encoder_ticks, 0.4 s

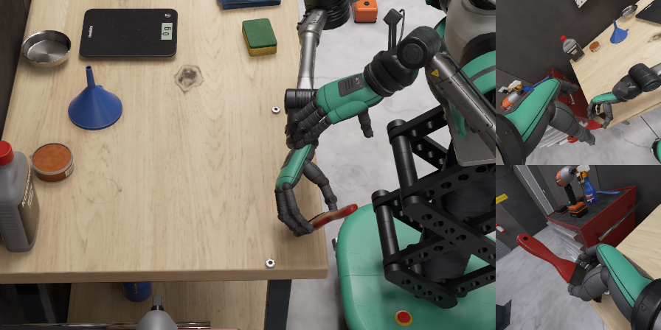R joints 85 -5 -84 78 -99 30 -115, 391 356 97, -51 69 -51, 81 58 -3, 45, tips 14 17 124, 21 77 126, 4 77 126, -13 76 122, -28 73 109. L joints 29 101 23 123 102 -90 36, 384 321 283, 0 0 -100, -100 0 0, 96, tips 15 12 123, 21 -106 124, 4 -106 125, -13 -107 122, -28 -104 102. Torso joints 219. Camera 582 1242 1271, -4 -65 -76, -100 4 3
3017,1990,1098,2936,920,2388,739,45,14,17,124,21,77,126,4,77,126,-13,76,122,-28,73,109,2383,3193,2310,3443,3208,1026,2460,96,15,12,123,21,-106,124,4,-106,125,-13,-107,122,-28,-104,102,219

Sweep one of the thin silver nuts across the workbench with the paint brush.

2969,1959,1100,2876,1118,2331,487,30,15,49,115,20,59,122,4,66,123,-13,71,121,-28,73,109,2384,3191,2309,3444,3207,1026,2461,96,15,12,123,21,-106,124,4,-106,125,-13,-107,122,-28,-104,102,219
